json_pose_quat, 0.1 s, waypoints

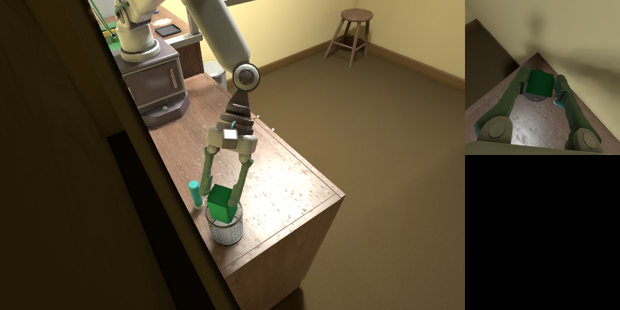R 581 -47 169, 36 -54 -76, -82 -57 2, 45. Camera 838 -151 572, -60 32 -74, 53 85 -6
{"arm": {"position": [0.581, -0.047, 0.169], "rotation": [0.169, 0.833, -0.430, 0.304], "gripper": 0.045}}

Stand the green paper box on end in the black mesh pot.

{"arm": {"position": [0.581, -0.047, 0.143], "rotation": [0.175, 0.838, -0.422, 0.298], "gripper": 0.042}}
